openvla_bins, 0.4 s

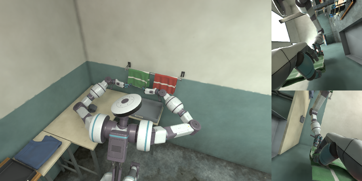R 99 -23 1758, -39 -35 85, -91 3 -40, 0, tips 19 46 154, 30 61 154, 3 62 154. L -76 -73 1808, 86 -9 51, -51 -34 79, 40, tips 21 -28 153, 30 -88 155, 6 -88 154. Base. Camera 2093, 1 -80 -59

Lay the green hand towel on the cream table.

128 130 125 128 128 128 0 128 128 128 128 128 128 128 128 128 125 128 128 128 128 128 85 128 128 128 128 128 128 128 128 128 128 128 128
